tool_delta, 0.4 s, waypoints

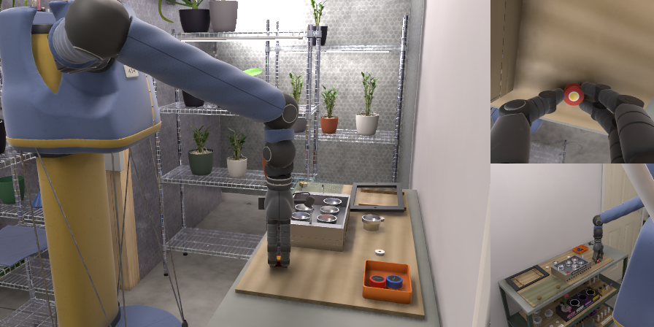R 76 517 1053, 0 100 0, -6 0 -100, 24, tips 0 -24 177, 15 23 178, -15 23 178. Base. Camera 551, 0 26 97, 100 1 0

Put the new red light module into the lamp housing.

R500499496499501501485t500518493i500485495m500487495 B500500500
